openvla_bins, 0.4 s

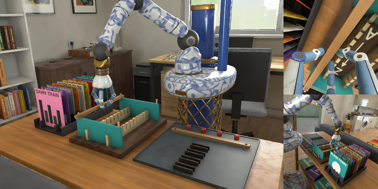R -181 47 1153, -2 93 36, 86 20 -47, 32, tips 0 -26 147, 19 13 146, -19 13 146. Base. Camera 502, -4 -95 -30

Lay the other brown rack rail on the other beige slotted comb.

128 125 127 128 128 128 60 128 128 128 129 128 129 127 128 128 128 128 128
